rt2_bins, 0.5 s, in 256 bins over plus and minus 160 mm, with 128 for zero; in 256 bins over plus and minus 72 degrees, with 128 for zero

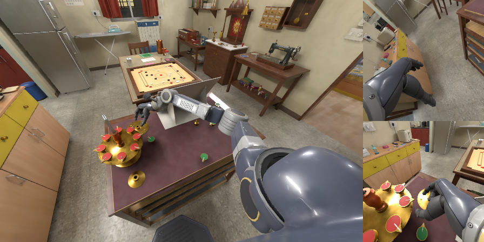R 634 -20 970, -20 59 -78, 95 33 0, 29, tips 15 16 124, 15 78 125, 6 43 74, -10 40 66, -22 39 60. L 429 556 983, 0 0 -100, -100 -9 0, 96, tips 15 12 123, 21 -106 124, 4 -106 125, -13 -107 122, -28 -104 102. Base. Head -25 45. Camera 107 -33 1444, 64 -30 -71, -42 -91 0

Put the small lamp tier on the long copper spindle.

0 186 138 72 122 126 100 176 128 128 128 128 128 128 128 128 128 128 128 128 128 128 128 128 128 128 128 128 128 0 128 128 128 128 128 128 128 128 128 128 128 128 128 128 128 128 128 128 128 128
